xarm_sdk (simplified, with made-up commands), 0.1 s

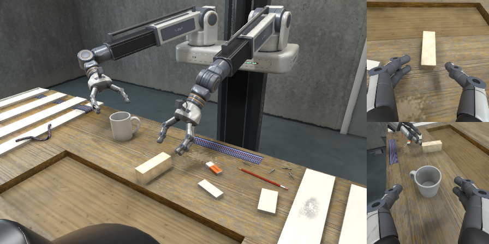R 674 -259 123, 33 76 -56, 92 -40 0, 105, tips 0 -62 146, 12 60 147, -12 60 147. L 761 52 75, 71 -22 -67, -27 -96 3, 70, tips 0 44 146, 12 -43 147, -12 -43 147. Camera 1368 447 534, -77 -44 -46, -48 88 -3
right.set_servo_cartesian([674.0, -259.4, 122.5, -180.0, -56.1, 66.6])
right.set_gripper_position(709)
right.move_thumb(0.0, -62.0, 145.8)
right.move_index(11.5, 60.3, 146.9)
right.move_middle(-11.5, 60.3, 146.9)
left.set_servo_cartesian([760.6, 52.2, 75.3, 177.4, -47.8, -13.5])
left.set_gripper_position(471)
left.move_thumb(0.0, 44.1, 145.9)
left.move_index(11.5, -42.8, 146.9)
left.move_middle(-11.5, -42.8, 146.9)

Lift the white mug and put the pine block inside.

right.set_servo_cartesian([677.2, -252.4, 113.0, -180.0, -56.1, 66.6])
right.set_gripper_position(643)
right.move_thumb(0.0, -56.0, 145.8)
right.move_index(11.5, 56.3, 146.9)
right.move_middle(-11.5, 56.3, 146.9)
left.set_servo_cartesian([763.6, 51.1, 68.8, 177.4, -47.8, -13.5])
left.set_gripper_position(405)
left.move_thumb(0.0, 39.1, 145.9)
left.move_index(11.5, -37.8, 146.9)
left.move_middle(-11.5, -37.8, 146.9)
